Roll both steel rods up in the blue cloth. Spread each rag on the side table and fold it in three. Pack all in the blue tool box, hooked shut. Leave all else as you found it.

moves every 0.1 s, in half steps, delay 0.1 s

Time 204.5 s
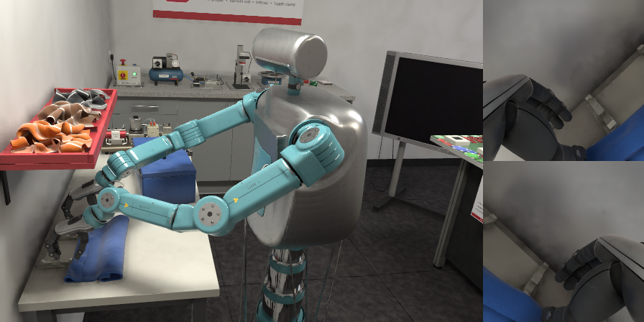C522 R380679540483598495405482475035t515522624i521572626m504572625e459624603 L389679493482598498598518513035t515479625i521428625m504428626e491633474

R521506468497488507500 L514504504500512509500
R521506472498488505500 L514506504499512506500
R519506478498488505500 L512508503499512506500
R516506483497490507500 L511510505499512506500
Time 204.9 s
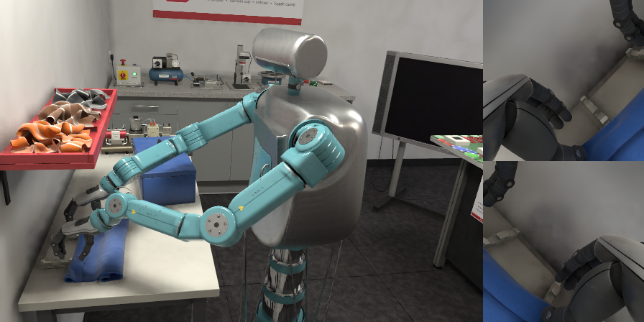C522 R384680533478597492408477467035t515522624i521572626m504572625e461627603 L392680494477597499597523505035t515479625i521428625m504428626e495637470

R515508485497490507500 L512508503499510506500
R514510489499488508500 L513510506501510507500
R514512493497488507500 L512512503501510507500
R513520499e504508511 L510518502499508506500
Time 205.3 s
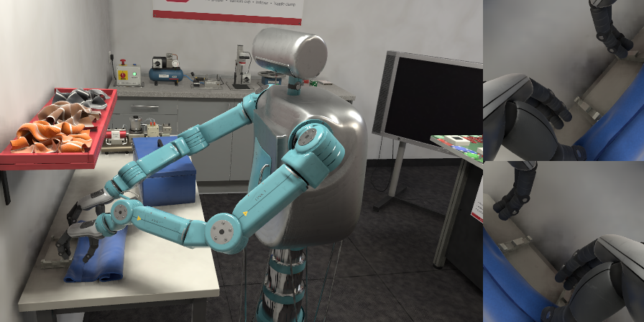C522 R387681529474596488413471460035t515522624i521572626m504572625e462629604 L394682495472596501596528497035t515479625i521428625m504428626e499640467

R510526502499498502500 L510526502
R502530501 L504532500
R496532498 L496532498
R486522496 L484520497
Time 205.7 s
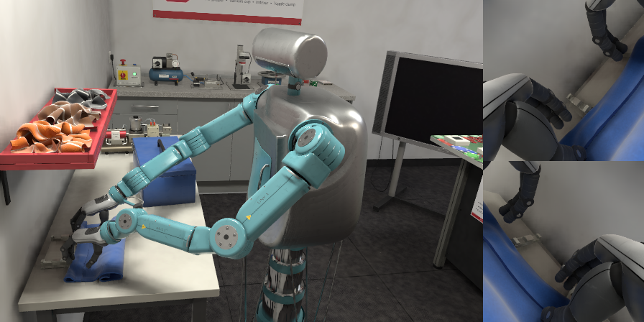C522 R389687529472595486415469458035t515522624i521572626m504572625e464631605 L396687495469595502595531494035t515479625i521428625m504428626e501643467

R476508494 L476508496
R467500494 L470500493
R466498494 L466498494
R466496494 L464496493
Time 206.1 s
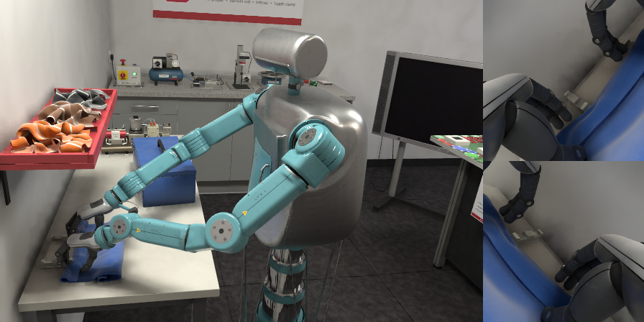C522 R385689528472595486415469458036t515521624i521572626m504572625e463631599 L391689494469595502595531494035t515479625i521428625m504428626e498640470

R467492494 L467492494
R470484493 L470486493
R472482494 L474482495
R477482497 L478482495
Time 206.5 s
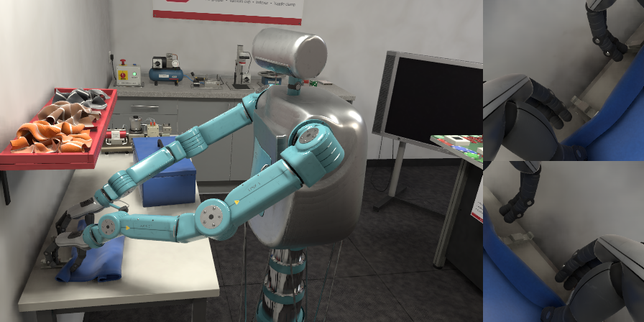C522 R379688527473595486415469458036t515521624i521572626m504572625e462626591 L385688493469595502595531494035t515479625i521428625m504428626e491633474

R482484496 L484484497
R488488497 L488486497
R492490499 L494492499
L496496500
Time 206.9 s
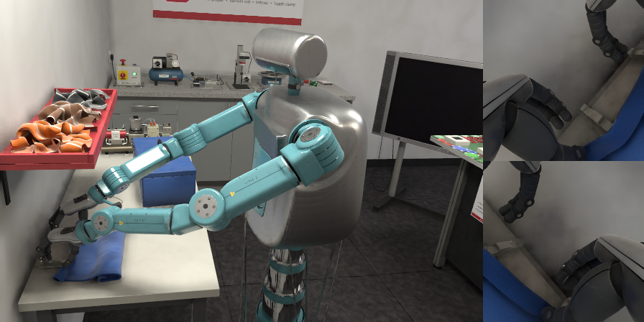C522 R374684526472595486415469458036t515521624i521572626m504572625e461623586 L381684492469595502595531494035t515479625i521428625m504428626e487629476

hold
hold
hold
hold
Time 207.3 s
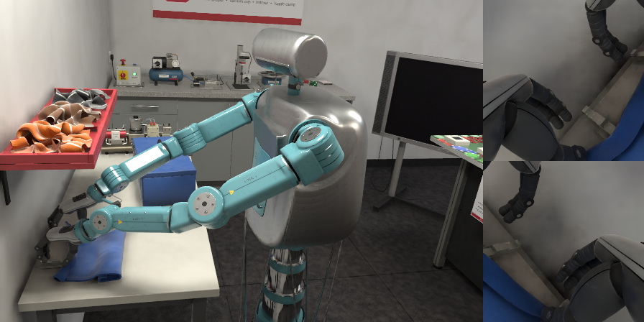C522 R373684526472595486415469458036t515521624i521572626m504572625e461622586 L380684492469595502595531494035t515479625i521428625m504428626e487628477

hold
hold
hold
R502492501501500498500t500503500i500496500m500497500 L502492501501500498500t500496500i500504500m500504500
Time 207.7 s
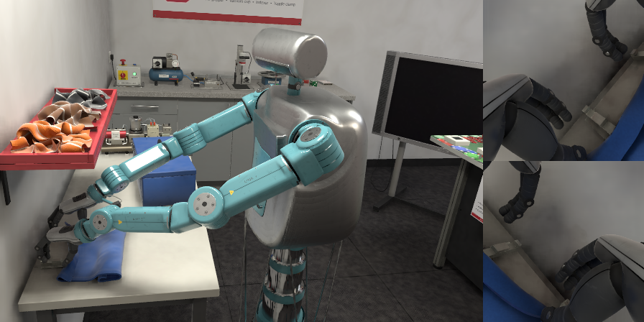C522 R374684526472595486415469458036t515521624i521572626m504572625e461622586 L380684492469595502595531494035t515479625i521428625m504428626e487628477

R501482503t500505500i500494500m500495500 L502482501t500494500i500505500m500506500
R502472505502500496500i500494500m500495500 L503472503500500496500i500505500
R505470509502500495500t500504500i500494500m500495500 L507468505t500495500i500505500m500506500
R509474510503500493500t500504500i500494500m500495500 L509472508500500491500t500495500i500505500m500506500
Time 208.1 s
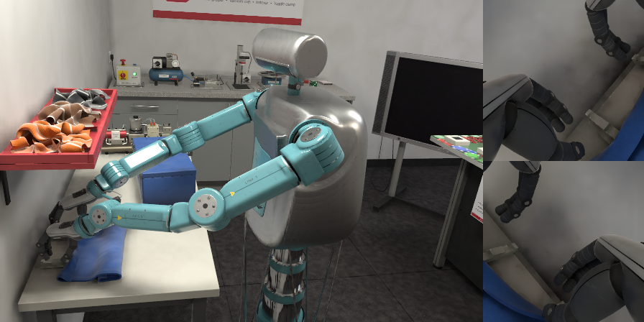C522 R374680527474596487414471457026t515526624i521566626m504567625e460621589 L381680493471596502596529494025t516473625i521433625m504434626e487628475

R512482512504502491500t500504500i500494500m500495500 L515484511500498489500t500495500i500506500m500506500
R521488516506502487500t500504500i500494500m500495500 L521488518499498487500t500495500i500506500m500506500
R529492519506502485500t500504500i500495500m500495500e492488534 L529494519500498485500t499495500i500506500m500505500
R534494522506502485500t500504500m500495500e492488538 L534494522498498484500t499495500i500505500
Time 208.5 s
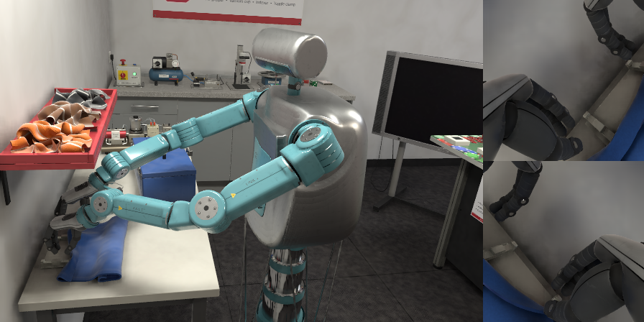C522 R378676530481598491412479458015t515530624i521559626m504561625e458620595 L385676496479598501598521495012t516468625i521440626m504441626e488628473

R538496523506502485500t500504500m500496500 L538494523498498484500t500499499i500502499m500501499
R540496522508502486500t500504500 L540496524499498482500t501494498i500505498m500503499e504504491
R540498522507502484500t500501500i500499500 L540498524501498483500t500498500i500501500m500501500
R538500519507502484500t500505498i500496498m500498499 L537500521500498485500
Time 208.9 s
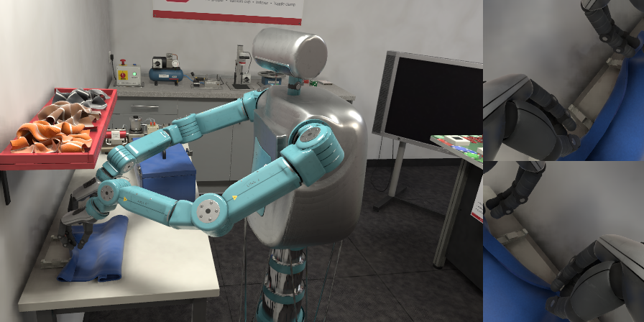C522 R387675535491600496410490458007t516535624i521557626m504557625e457618603 L393675500491600500599509496003t516463623i521445624m504444625e489630471

R537502516506500485500t500502500i500499500m500499500 L533502519500500485500i500498501m500499500
R535506515506500485500t500503499i500498499 L531506518498500484500
R535514515506500485500t500506498i500496498m500498499 L532514516498500484500
R533520515506500485500t500500501i500501500m500501500 L531520514500500485500
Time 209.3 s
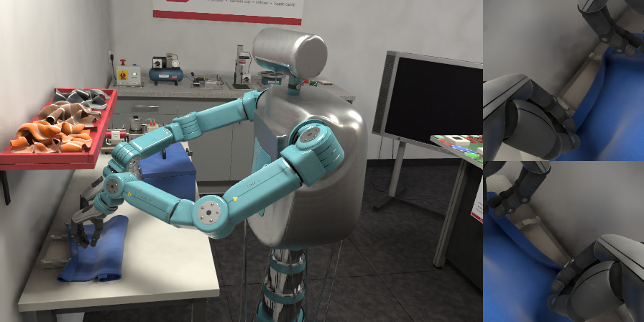C522 R395676538502600501409502459002t516538624i521554625m504556625e457618608 L401676504502600500600498497004t515463624i521444625m504444625e490631471

R532526512506500485500 L529524513500500485500
R528528510506500487500 L526528511500500485500
R523530508505500489500t500499500 L520530509499500487500
R517528505 L515528505
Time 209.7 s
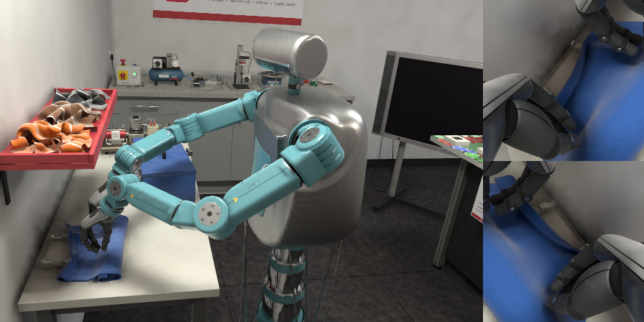C522 R401682541511599505410512459004t515537625i521556625m504556625e457620610 L407681507512599500599488497004t515463624i521443625m504444625e491632473

R513526501 L510526502
R506520501 L506520501
R502514501 L504514500
hold
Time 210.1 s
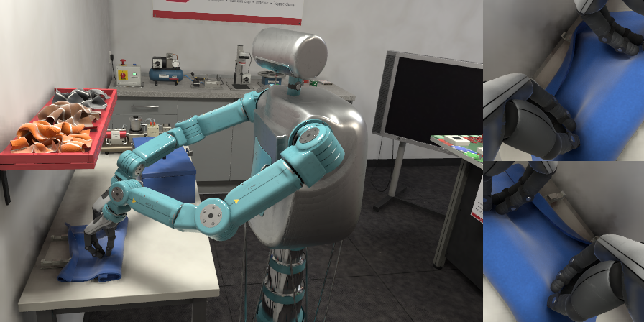C522 R404686542513599506410514459003t515538624i521556625m504556625e459622610 L409686507514599499599486497004t515462624i521444625m504444625e492634474

hold
Ri500501500
Rt499499501 Lt500502500
R502504501
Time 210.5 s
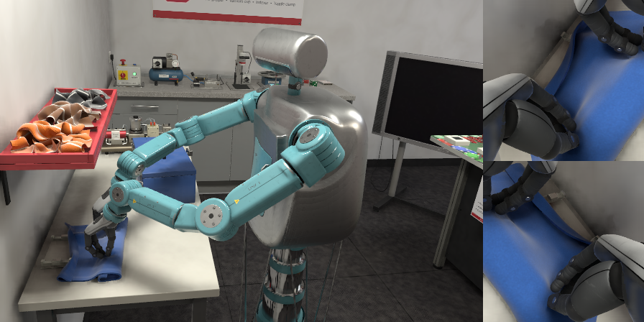C522 R403686542513599506410514459003t515538624i521556625m504556625e459622609 L409686507514599499599486497003t515461624i521443625m504444625e492634474

R504504500t500498501 L504506500
R508504501i501501501 L508506501
R514504504 L514504502t501502501
R520504504t500497501 L519504502t501503501
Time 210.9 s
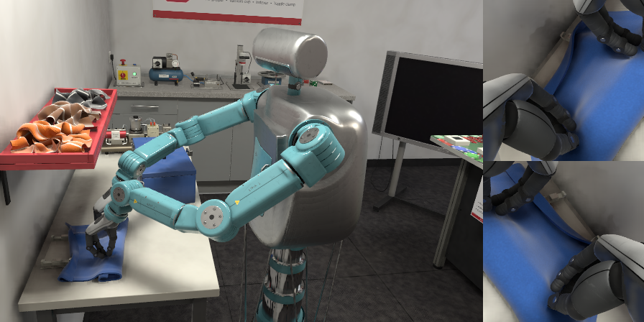C522 R405686542513599505410514459003t515538624i521556625m504556625e459622610 L410686508514599499599486497003t515462624i521443625m504444625e492635473

R522506505 L523506503
R524506506e502500516 L524506504t501503501
R525508507e502498516 L524506504
R525508507e504502517 L524506504
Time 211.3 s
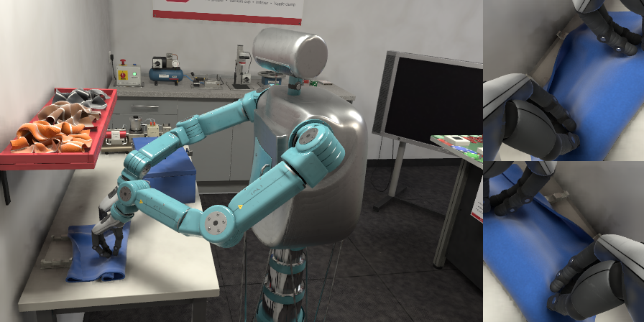C522 R409686543512599505410513459004t515537625i522555625m504556625e459623613 L415686508514599499599486497004t515463624i521444625m504444625e495637471

R528510506t501499500i499502501 L524508504t500501501i501500500m500499501
R528510506t500501500 L527508503
R527510508t500501499i500503501 L527510503
R525510507m500501501 L526510505t500499500
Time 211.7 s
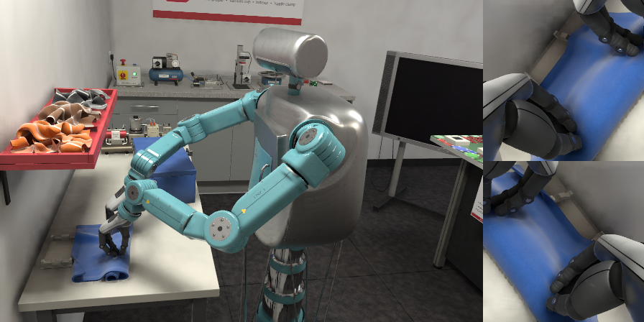C522 R414685543512599505410513459004t515536625i521554625m504556624e460623617 L420685509513599500599487497004t516464625i521445625m504445625e498640469

R523510508t500501499i500504500 L524510504i500498501
R525510509m500502502 L527510503i500497501
R525510507i500504501 L527510503m500497501e513508486
R525508507 L524510504t499499499i500497501m500497502
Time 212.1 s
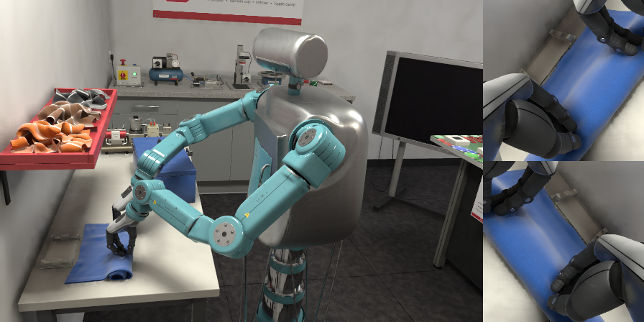C522 R419686545512599505410513459003t515537624i521556625m504555625e461624620 L425685510513599500599487497004t516464625i521445625m504445625e501642467

R525510507 L524510504
R525510507 L527510503i500497501
R525512507i501503501 L524510504m499497502
R521512507m500502501 L521510503
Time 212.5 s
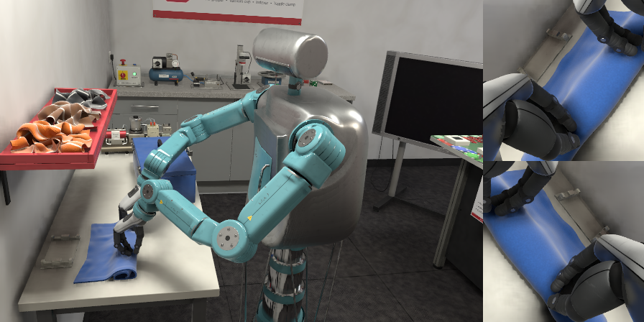C522 R424685545512599505410513459003t515538624i521556625m504556625e462625622 L429685511513599500599487497003t515463624i521445625m504444625e503643465

R515510505 L517510501
R511508505m500503501 L513510501
R507500503 L509502500
R504490502m500504502 L504494500i500497501
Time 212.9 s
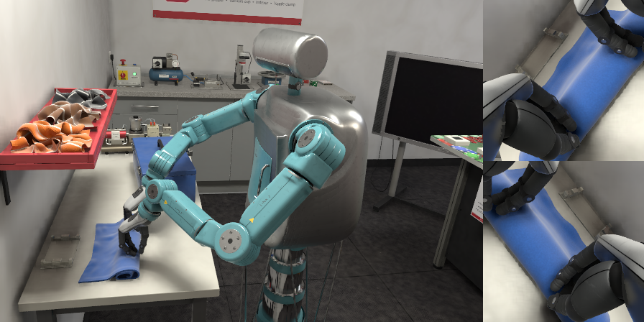C522 R427686546512599505410514459004t515538624i521557626m504555625e463626624 L432685512513599499599487497003t515463624i521444625m504444625e505645464

R500480500 L501482498m500497501
R498474499i499500500m500502501 L498474499
R498480499i500498499m500499499 L498480499i500501500m501500499
Ri500497499 Li500502499m501502499
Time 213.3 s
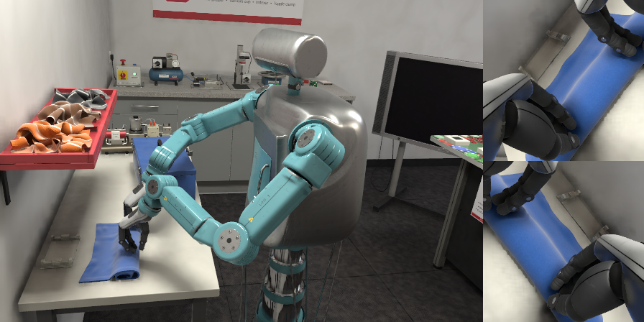C522 R427682546513599505410514459006t515538624i521559626m504559627e462624625 L433682512514599499599486497006t515463624i521441626m504441627e504644464

Rm500498499
hold
hold
hold
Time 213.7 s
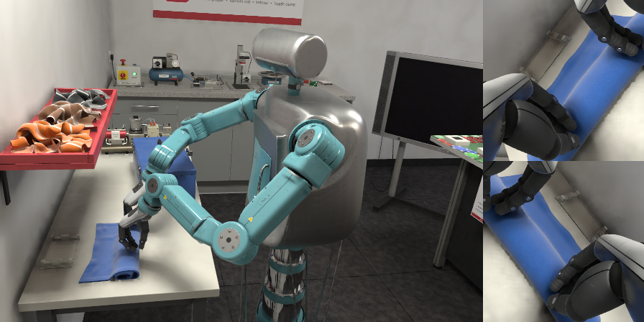C522 R427681546513599506410514459004t515538624i521556625m504557625e462624625 L433681512514599499599486497004t515463624i521444625m505443626e504644464

hold
R500500500
hold
R498498499 L498500499
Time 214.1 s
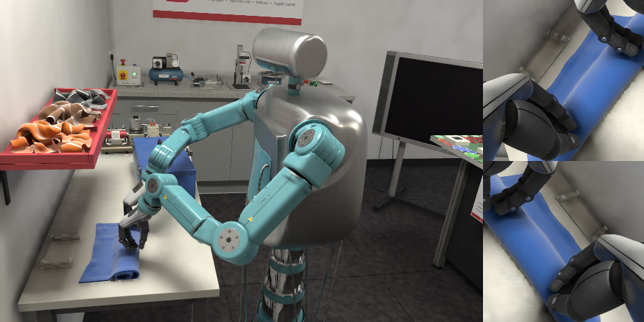C522 R427681546513599506410514459004t515538624i521556625m504557625e462624625 L433681512514599499599486497004t515463624i521444625m505443626e504644464

R492496499 L492496499
R486494498 L486494498
R479494497 L479494497
R474494495e490486487 L476494496
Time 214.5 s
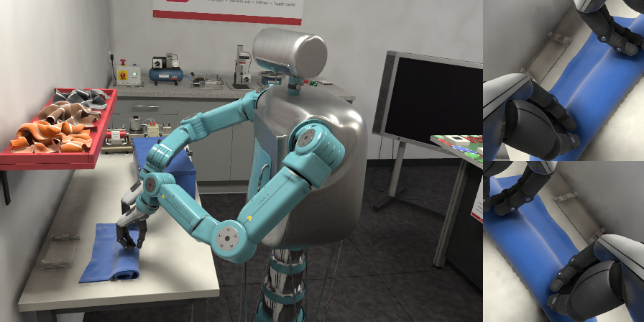C522 R425680546513599506410514459004t515538624i521556625m504557625e462623624 L431680512514599499599486497004t515463624i521444625m505443626e503643464

R470494493 L472494494
R467498494 L467498494502500501500
R466506494 L466504494
R466510494 L468510493
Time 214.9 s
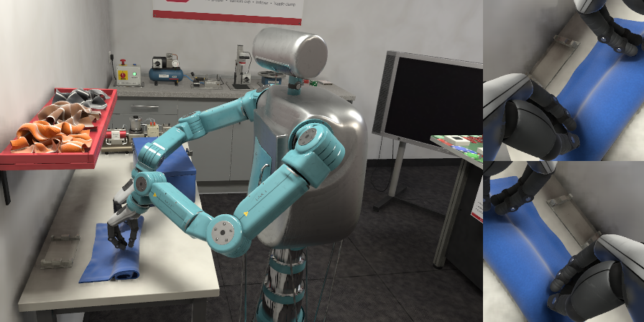C522 R418680545513599506410514459004t515538624i521556625m504557625e460621621 L424680511514599500599486497004t515463624i521444625m505443626e500640466

R474514495 L474516495
R486520498 L484520497
R494524499 L495524498
R500522500 L500522500
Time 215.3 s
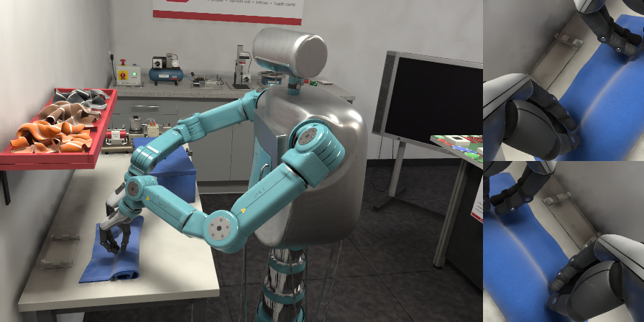C522 R413683544513599506410514459004t515538624i521556625m504557625e460622618 L419683510514599500599486497004t515463624i521443625m505443626e497639468

R503516499 L502516501
R502510501 L502510501
R500506500502500501500 Lt501500500
Rt500499501
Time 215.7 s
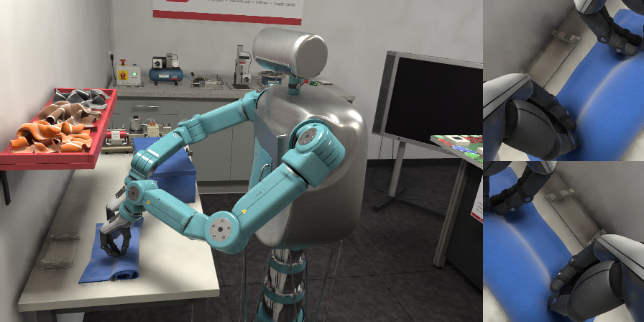C522 R414686544513599506410514459003t515538624i521556625m504557625e460623617 L420686510514599500599486497004t514462624i521444625m505443626e498640469

hold
L500504500t501501501
R502504501 L502504501
R505504502t501499500 L504504500
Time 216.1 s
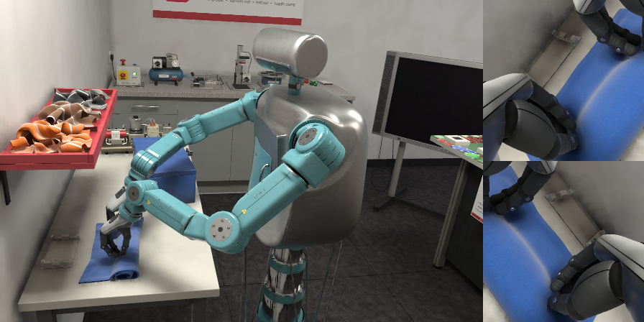C522 R414686544513599506410514459003t515538624i521556625m504557625e460623617 L420686510514599500599486497004t515462624i521444625m505443626e498640469

R510502502 L511504500
R515502505 L516504503
R520504504t501498501 L520504504
R522504505 L523504503t502501500
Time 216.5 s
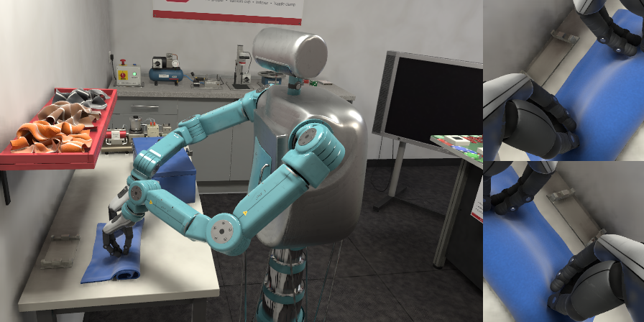C522 R416686544512599506410514459003t515538624i521556625m504557625e461624618 L422686510514599500599486497004t515462625i521443625m505443626e499641468

R524504506 L524504504
R526506505i499501501 L524504504
R528506506t500498500 L526506505t501502500
R528506506 L528506506t500502500
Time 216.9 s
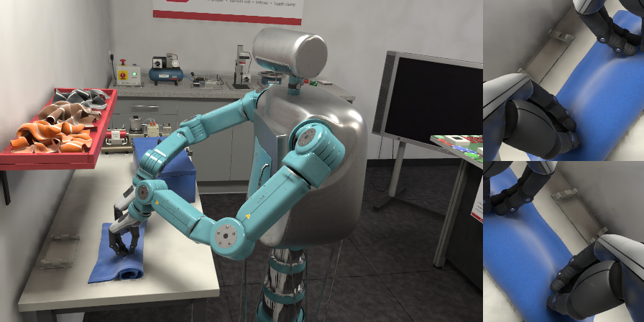C522 R420685545512599506410513459004t515537625i521556625m504556625e462624620 L426685511513599500599487497004t516462624i521443625m505443625e502643467

R527508508 L528508506m499500500
R527508508 L528510506
R525508507e503500512 L529510504i500500501
R525508507i501502500 L527510503t500499500i501500500
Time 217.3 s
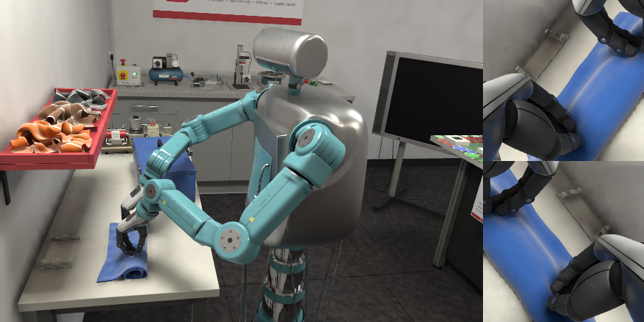C522 R425685546512599506410513459004t515537624i520555626m504556625e463625623 L431685512513599500599487497003t516463624i521444625m504445625e505645465

R525508507 L525508502t500495499i500502499m500501500e509506489
R527510508 L527508503t500492498i500504498m500502499
R527510508t500501500 L527508503t500494498i500502499
R527510508m499502501 L527510503
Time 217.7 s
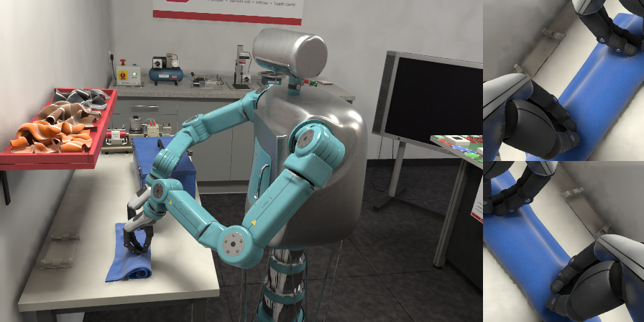C522 R430685547512599506410513459004t515536625i521554624m504555625e463625625 L436685513513599501599487497000t516459623i521447624m504446624e507646463

R525510507i501504502 L525510502t500499500i500499501m500500501
R524510506m499503502 L525510502t500499500
R519510506i500505502 L522510501
R515508505i500505501m500504502 L517508501
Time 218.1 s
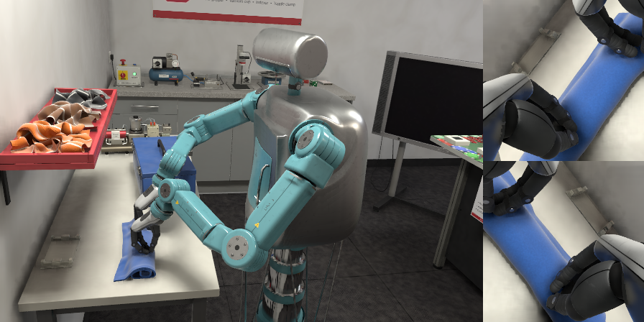C522 R435685548512599506410513459003t515537625i521555625m504555625e465626627 L441685514513599500599487497000t515459623i521448624m504448623e510647462

R509506504 L511506500t500504501i500495502m500495502
R505498502 L507498499i500495502m500494502
R504488502 L503490499i500494502m500494503
R500478500 L501478498m500495502
